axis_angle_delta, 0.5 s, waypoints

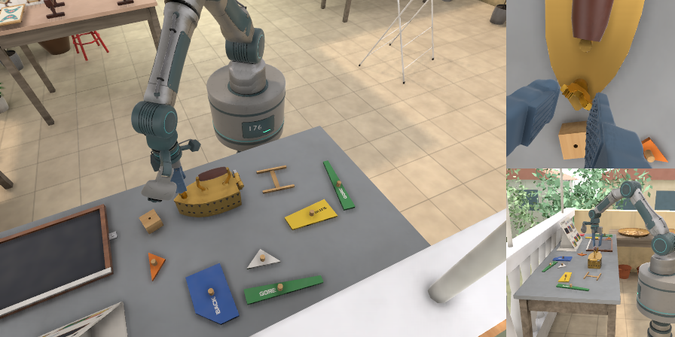R 514 -358 140, -1 0 -100, 100 -7 -1, 29. Base. Camera 1075 -297 793, -64 18 -75, 32 95 -4

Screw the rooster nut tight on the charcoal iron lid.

position: -0.6 1.3 -0.5; rotation: 0.01 0.00 1.00 61.6
